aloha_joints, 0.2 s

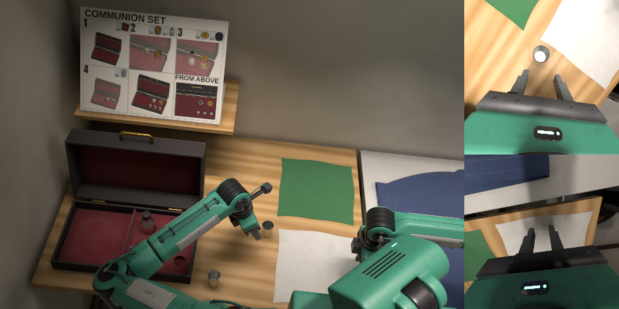R joints 81 34 -95 119 -101 85 -4, 458 -89 58, 0 1 -100, -100 0 0, 30. L joints 42 52 -44 116 73 -84 -16, 535 226 70, 15 -35 -93, -91 -41 0, 54. Torso joints 597. Base. Camera -321 285 1355, 66 2 -75, 9 -99 6
[0.731, 0.912, -0.773, 2.026, 1.276, -1.460, -0.281, 0.49, 1.422, 0.594, -1.659, 2.078, -1.765, 1.476, -0.075, 0.27, 0.597, 0.000, 0.000, 0.000]

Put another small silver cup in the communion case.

[0.748, 0.849, -0.802, 1.978, 1.233, -1.461, -0.269, 0.49, 1.422, 0.594, -1.659, 2.078, -1.765, 1.476, -0.075, 0.27, 0.597, 0.000, 0.000, 0.000]
